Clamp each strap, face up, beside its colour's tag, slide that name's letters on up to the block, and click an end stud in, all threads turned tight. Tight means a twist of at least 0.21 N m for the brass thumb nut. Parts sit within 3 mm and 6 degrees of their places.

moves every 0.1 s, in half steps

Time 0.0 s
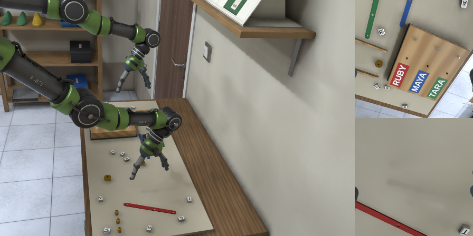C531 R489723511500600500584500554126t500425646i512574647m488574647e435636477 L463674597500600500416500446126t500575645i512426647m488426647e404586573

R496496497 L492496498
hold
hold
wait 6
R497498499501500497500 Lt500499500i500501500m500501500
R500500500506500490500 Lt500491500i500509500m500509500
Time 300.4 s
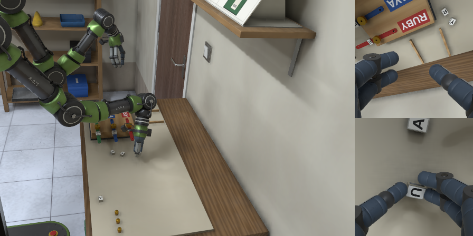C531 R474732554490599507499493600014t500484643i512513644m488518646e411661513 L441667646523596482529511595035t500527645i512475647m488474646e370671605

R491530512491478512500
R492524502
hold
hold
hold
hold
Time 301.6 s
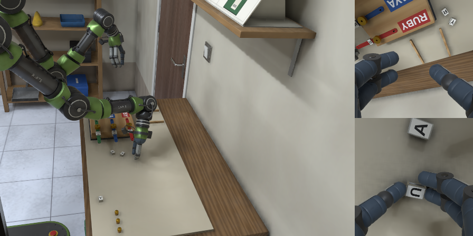C531 R473736555486599503493496600017t500482644i512514645m488519646e415656518 L441666646523596482529511595035t500527645i512475647m488474646e370671605

Rt500496500i500505500m500504500
Rt500494501i500508501m500504500
Rt500494502i500508502m500504501
hold
Rt500497501i500504501
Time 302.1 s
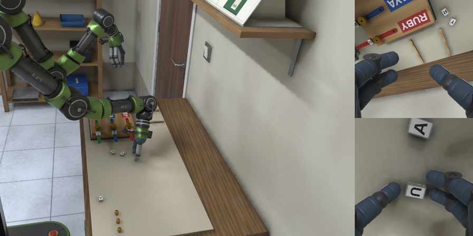C531 R473736555486599503493496600031t500476645i512523646m488525647e415656518 L441666646523596482529511595035t500527645i512475647m488474646e370671605

Rt500497501
hold
R496498497502500499500t500497501
R496486497504502495500t500497501i500501500
R496476497508506489500t500497501
R497470495518518479500t500499500
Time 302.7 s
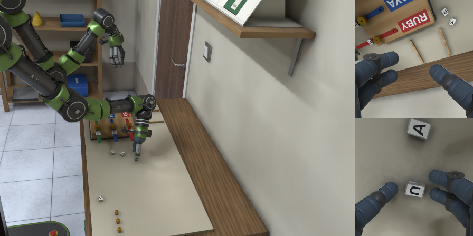C531 R473735555489599505494494600036t500473646i512525646m488525647e413659516 L441667646523596482529511595035t500527645i512475647m488474646e370671605

R494474494527534471500t500501500
R493482492537562472500
R496486493544588480500
R499488494544604494500
R500490496544612505500
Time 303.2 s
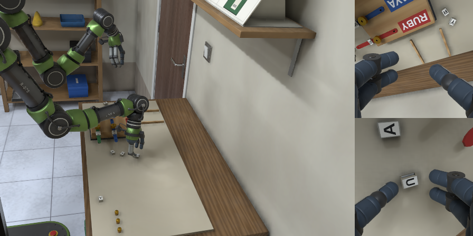C531 R473731555514595529536468588035t500473646i512526646m488525647e402669503 L441666646523596482529511595035t500527645i512475647m488474646e370671605

R501492497539614517500
R501492497537616525500
R500490500530614534500
R500490500523614537500
R501490502511614544500
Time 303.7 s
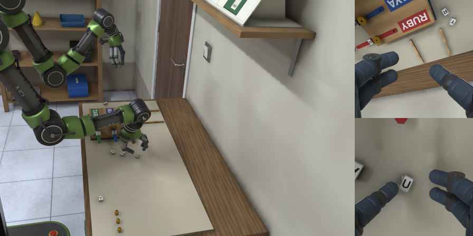C531 R474729556526590534591465521035t500473646i512526646m488525647e400671497 L441666646523596482529511595035t500527645i512475647m488474646e370671605

R501490502499614548500
R502490503493614545500
R501490502491614537500
R500492500495618524500
R498490501500620512500
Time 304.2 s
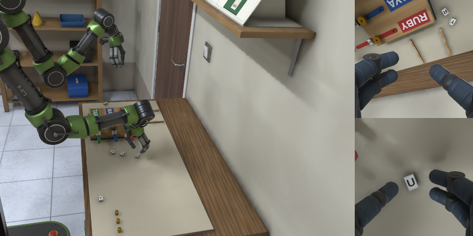C531 R474727556519597512582491443035t500474646i512526646m488525647e402670497 L441667646523596482529511595035t500527645i512475647m488474646e370671605

R496490500502622503500
R497490502502618499500
R498492501503600496500
R501494502503576496500
R498496501501546497500
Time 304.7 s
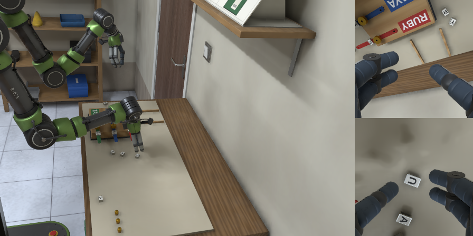C531 R474726556522598497522492403035t500474646i512526646m488525647e392674494 L441666646523596482529511595035t500527645i512475647m488474646e370671605

hold
hold
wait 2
R499498498
hold
R501498497
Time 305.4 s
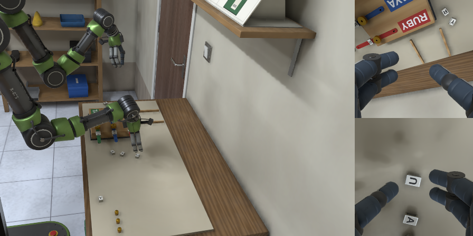C531 R474725556522597494507492401035t500474646i512526646m488525647e391674494 L441666646523596482529511595035t500527645i512475647m488474646e370671605

hold
hold
hold
R499514498500498500500
R501530497
R501546497500496500500
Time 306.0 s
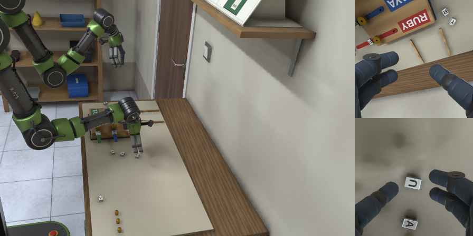C531 R475728556522597494508492401035t500474646i512526646m488525647e392674494 L441666646523596482529511595035t500527645i512475647m488474646e370671605

R501550497
R499544498
R499532498
hold
R499506498
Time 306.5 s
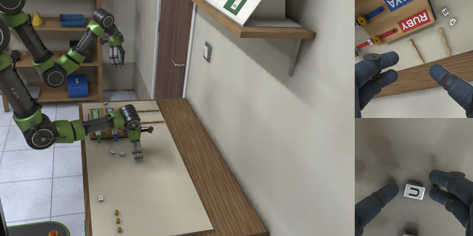C531 R475736556522597494509492401035t500474646i512526646m488525647e392674494 L441666646523596482529511595035t500527645i512475647m488474646e370671605

hold
Rt500499500
hold
R499502498
Rt500505500i500492500m500495500
Ri500489500
Rt500505500i500494500m500494500
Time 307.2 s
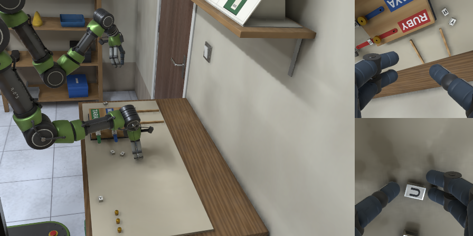C531 R475736556522597495509492401028t500476646i512520647m488522647e392673495 L441666646523596482529511595035t500527645i512475647m488474646e370671605

R498502497500500500500t500506500i500495500m500494500
Rm500495500
Rt500506500m500496500
Rt500504499i500498499m500497499
Rt500507497i500496498m500495498
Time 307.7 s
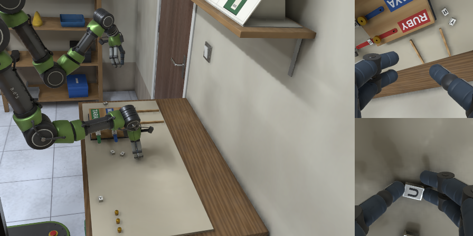C531 R475736556522597495510493401018t500481646i512515646m488517647e392674494 L441666646523596482529511595035t500527645i512475647m488474646e370671605

Rt500509496i500493498m500493497
hold
R496490497500494500500t500503499i500499500m500494498
R497472499500484500500t500501500i500503501m500496499
R497460499500458500500i500503501m500495499
